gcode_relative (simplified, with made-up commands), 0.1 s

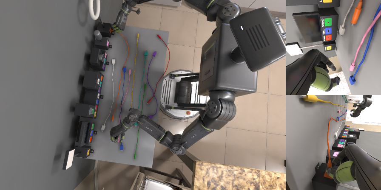R 654 -264 50, 75 24 -62, -28 96 3, 0, tips 22 39 123, 16 58 126, 7 45 63, -10 43 56, -22 42 51. L 502 462 65, -11 81 -58, -99 -16 -2, 8, tips 15 -30 124, 15 -63 125, 6 -44 74, -10 -40 66, -21 -39 59. Base. Camera 373 306 1131, 2 -14 -99, -99 -14 1

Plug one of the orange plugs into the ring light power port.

T2 G91 G1 X0.0 Y0.0 Z0.0 A0.0 B0.0 C0.0 S8.0
